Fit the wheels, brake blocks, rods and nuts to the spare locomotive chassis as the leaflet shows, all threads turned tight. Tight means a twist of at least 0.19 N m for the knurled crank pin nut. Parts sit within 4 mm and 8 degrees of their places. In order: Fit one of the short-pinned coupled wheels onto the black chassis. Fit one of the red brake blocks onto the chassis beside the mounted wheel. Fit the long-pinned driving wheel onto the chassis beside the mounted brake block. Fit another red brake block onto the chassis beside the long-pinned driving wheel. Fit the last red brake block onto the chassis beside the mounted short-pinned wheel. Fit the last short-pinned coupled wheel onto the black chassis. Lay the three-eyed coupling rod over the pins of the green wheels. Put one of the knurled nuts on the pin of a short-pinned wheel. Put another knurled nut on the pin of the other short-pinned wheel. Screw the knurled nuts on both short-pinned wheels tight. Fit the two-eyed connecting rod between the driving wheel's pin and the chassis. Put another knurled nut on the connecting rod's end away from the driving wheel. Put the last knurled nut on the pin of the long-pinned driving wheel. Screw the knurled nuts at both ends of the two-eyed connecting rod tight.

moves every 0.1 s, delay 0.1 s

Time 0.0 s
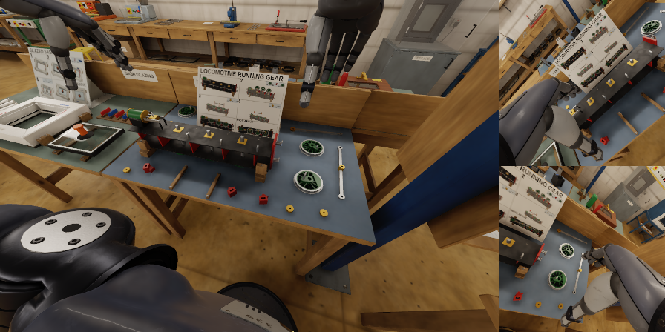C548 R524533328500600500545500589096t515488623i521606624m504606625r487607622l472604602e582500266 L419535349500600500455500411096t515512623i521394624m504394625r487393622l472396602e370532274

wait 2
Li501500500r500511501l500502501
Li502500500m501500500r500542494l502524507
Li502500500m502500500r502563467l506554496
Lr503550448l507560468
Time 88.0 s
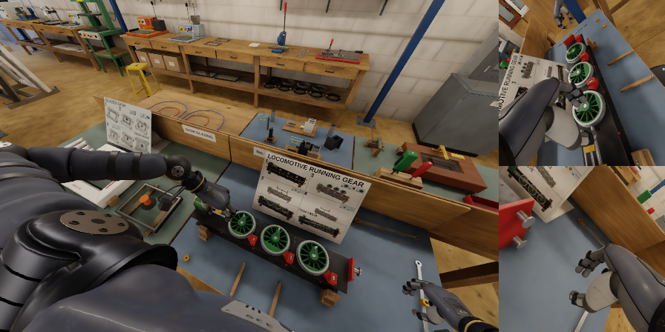C548 R620664262500600500526500596032t515523624i524570626m507570625r490540566l479539560e625560182 L470638320500600500404500528051t515486624i524420625m507420625r490460566l479461560e378562307

R526509502500543500500
R528510502500546500500
R528510502500548499500
R528511501500548499500
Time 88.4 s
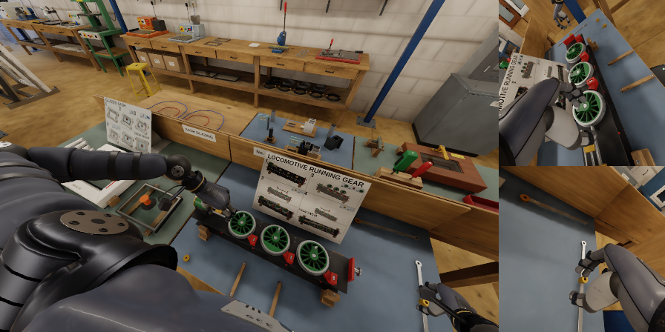C548 R631667263499600501578500563032t515523624i524570626m507570625r490540566l479539560e628564190 L470638320500600500404500528051t515486624i524420625m507420625r490460566l479461560e378562307

R527511501499547500500
R527510502499546501500
R525510501500545501500
R521509501499538500500
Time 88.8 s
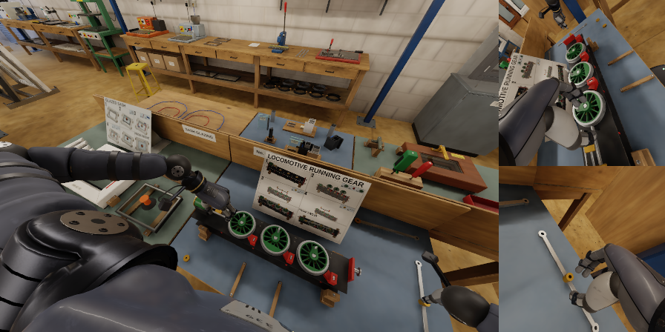C548 R644672264500600501600500496032t515523624i524570626m507570625r490540566l479539560e630572204 L470638320500600500404500528051t515486624i524420625m507420625r490460566l479461560e378562307

R515506501499527500500 L500500500
R508503501500516500500
R503501500
hold
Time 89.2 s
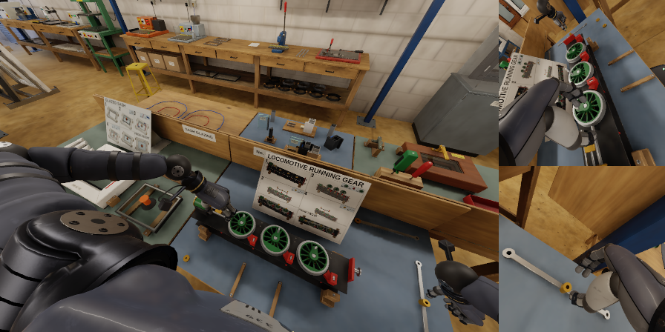C548 R651675264500600501588500453032t515523624i524570626m507570625r490540566l479539560e629577213 L470639320500600500404500528051t515486624i524420625m507420625r490460566l479461560e378562307

hold
hold
R499516497499501500500
R499532495
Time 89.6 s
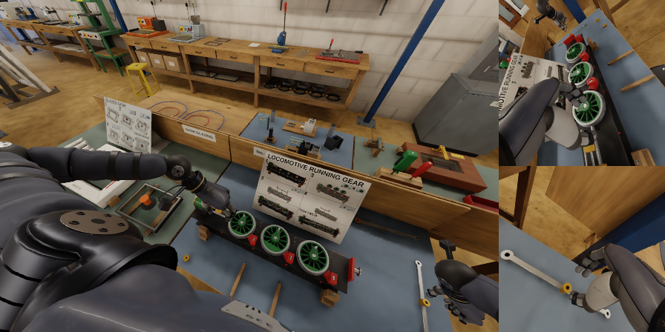C548 R651675264500600500588500453032t515523624i524570626m507570625r490540566l479539560e629577213 L470639321500600500404500528051t515486624i524420625m507420625r490460566l479461560e378562307

R499534497
R500527499e495513512
R500517499
R500507500
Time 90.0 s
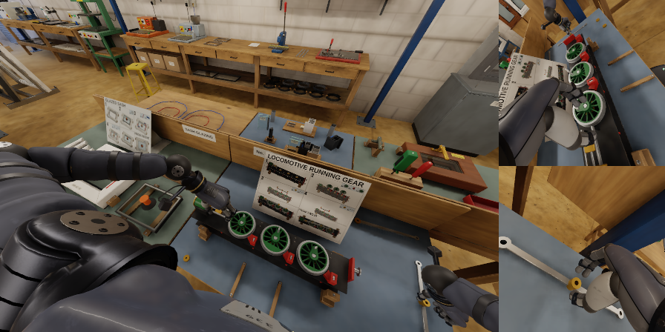C548 R650688263500600499588500452032t515523624i524570626m507570625r490540566l479539560e626584218 L470639320500600500404500528051t515486624i524420625m507420625r490460566l479461560e378562307

R499502500
hold
hold
Rt500505500i500495500m500496500
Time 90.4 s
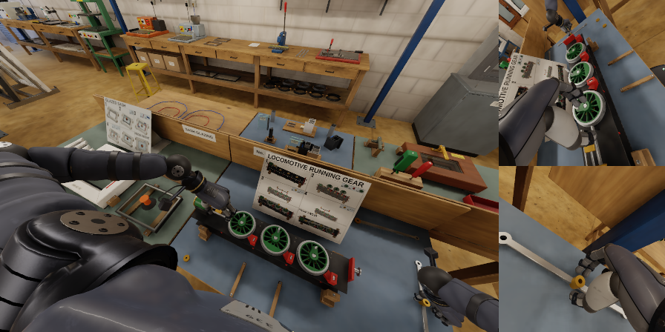C548 R650690263500600500588500452032t515523624i524570626m507570625r490540566l479539560e626585219 L470639321500600500404500528051t515486624i524420625m507420625r490460566l479461560e378562307

Ri500494500m500495500
Rt500505500i500494500m500495500
Rt500505500i500494500m500495500
Rt500504500i500494500m500495500
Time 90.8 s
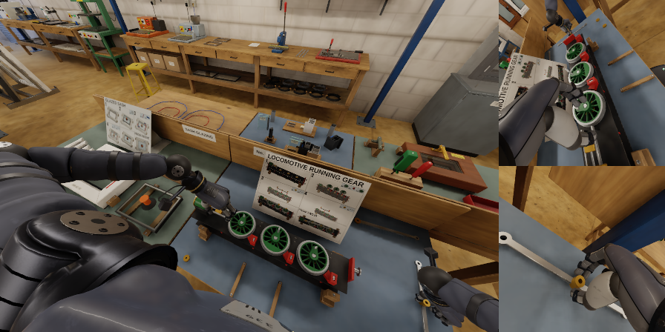C548 R650690263500600500588500452021t515528624i524564626m506565625r490540566l479539560e626585219 L470639321500600500404500528051t515486624i524420625m507420625r490460566l479461560e378562307

Rt500504500i500494500m500495500
Rt499500500i500499500m500495500
Rm500494500
Rt500505499i499495499m500498499
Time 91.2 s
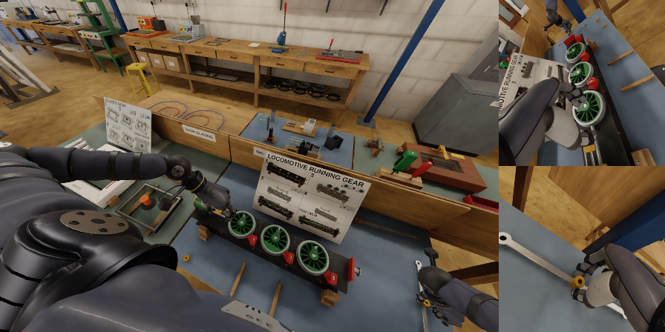C548 R650690263500600500588500452016t515529625i524561626m507559626r490540566l479539560e626585219 L470639321500600500404500528051t515486624i524420625m507420625r490460566l479461560e378562307

Rt501512497i499492498m499497498r500500498l500500498
Rt502514496r500500497
Ri499492498m500496498r500500497l501500497
Rr500500497
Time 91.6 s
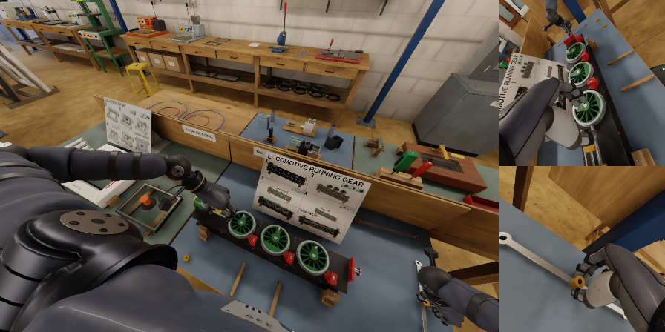C548 R650690263500600500588500452013t515531624i524559626m506559625r490540564l479539558e626585219 L470639320500600500404500528051t515486624i524420625m507420625r490460566l479461560e378562307

Ri498492497r500500497l501501498
Rr500500497l500500498
R500498500
R500489500r500501497l500500498
R498478501500499500500
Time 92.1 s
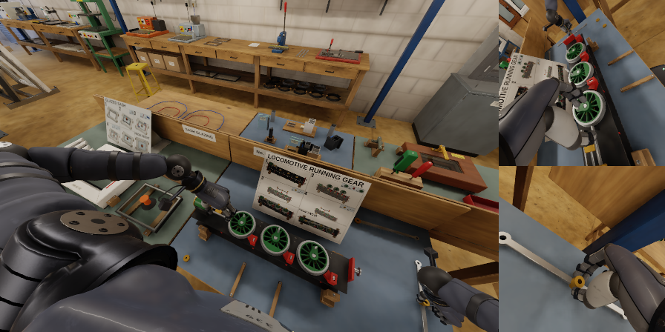C548 R650690263500600500588500452013t515531624i524559626m507559625r490540560l479540555e626585219 L470639320500600500404500528051t515486624i524420625m507420625r490460566l479461560e378562307

R486474506500495500500t502514496i498491497m499496498r500501497l500501498
R474473512500490500500t502512497l500501498
R468474515500487500500t502513496r500501498
R466476515500487500500t502515496i498490497m500495498l500501499e502492500
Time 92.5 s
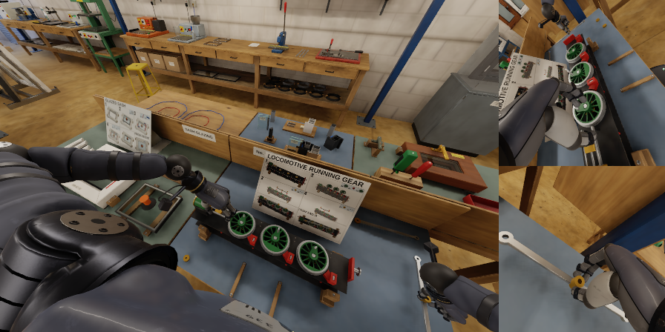C548 R644680266500600500591500460013t515531624i524560626m506558625r490541557l478541552e628580215 L470638321500600500404500528051t515486624i524420625m507420625r490460566l479461560e378562307

R466478515500486500500t502516495i498489496r500501499l500501499e502492504
R466478516500486500500r499501499
R465478516500486500500
R465478515500486500500
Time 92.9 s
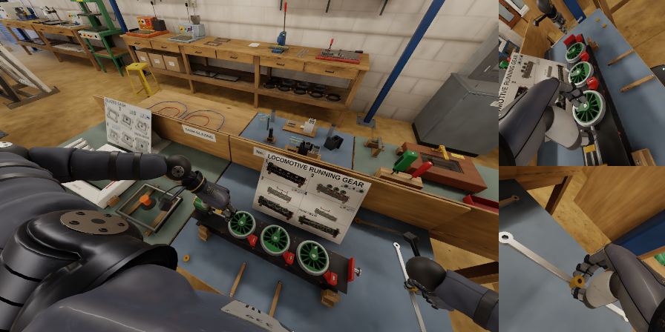C548 R629670272500600500598500480012t515532624i524559626m506558625r490542556l478542551e629577216 L470639320500600500404500528051t515486624i524420625m507420625r490460566l479461560e378562307

R465479515500486501500
R465479516500487501500e500497513
R465480517500487500500e499498518
R464481517500486500500e498500519
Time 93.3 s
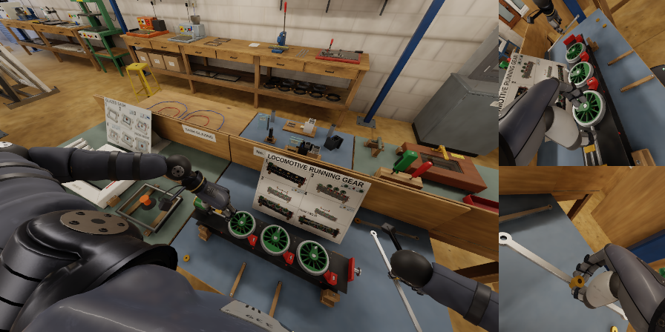C548 R614661279500600500600500501012t515532624i525559626m506558625r489543556l478542551e629577220 L470639321500600500404500528051t515486624i524420625m507420625r490460566l479461560e378562307

R464482516500486500500e497501520
R463482516500486500500e496501522
R462484516500486501500e494502524
R462485516500486501500e493502526
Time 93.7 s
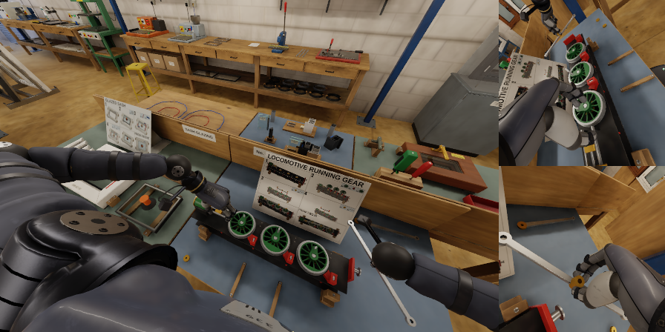C548 R596652287500600500597500525012t515532624i525559626m506558625r489543556l478542551e627577232 L470639321500600500404500528051t515486624i524420625m507420625r490460566l479461560e378562307

R462487516500486500500e491504528
R461488516500487500500e489504530
R461489516500487500500e487504531
R460490515500486500500e486503531
